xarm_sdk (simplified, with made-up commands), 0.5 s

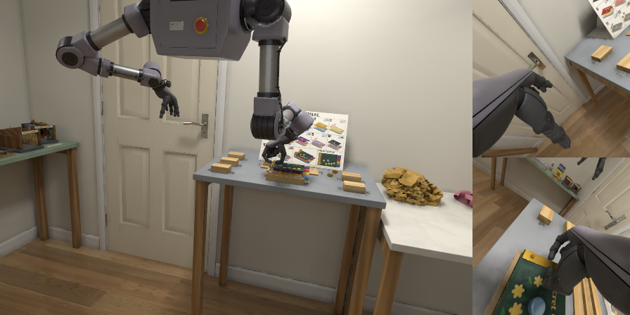R 329 -184 59, -2 0 -100, 0 100 0, 6, tips 16 30 109, 22 57 110, 5 45 63, -12 43 56, -28 40 51. L 291 342 216, 0 0 -100, -100 0 0, 96, tips 15 12 123, 26 -105 124, 5 -106 125, -16 -106 122, -40 -102 103. Base. Camera -931 -573 400, 89 40 -24, 42 -90 7
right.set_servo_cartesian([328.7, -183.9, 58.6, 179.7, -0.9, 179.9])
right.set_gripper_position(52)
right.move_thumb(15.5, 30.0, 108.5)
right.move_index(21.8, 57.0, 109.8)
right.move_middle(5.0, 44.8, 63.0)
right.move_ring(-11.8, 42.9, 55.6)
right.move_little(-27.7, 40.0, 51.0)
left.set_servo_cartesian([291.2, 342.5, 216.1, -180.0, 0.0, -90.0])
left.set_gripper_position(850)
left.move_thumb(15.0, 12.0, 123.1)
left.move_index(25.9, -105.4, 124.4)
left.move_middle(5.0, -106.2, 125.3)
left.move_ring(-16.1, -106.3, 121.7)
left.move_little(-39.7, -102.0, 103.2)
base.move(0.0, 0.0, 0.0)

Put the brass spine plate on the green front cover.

right.set_servo_cartesian([328.9, -183.6, 58.8, 179.7, -0.9, 179.9])
right.set_gripper_position(84)
right.move_thumb(15.6, 26.8, 108.7)
right.move_index(22.3, 61.4, 110.0)
right.move_middle(5.0, 44.3, 64.9)
right.move_ring(-11.7, 41.9, 57.6)
right.move_little(-27.6, 39.5, 52.4)
base.move(0.0, 0.2, 0.0)
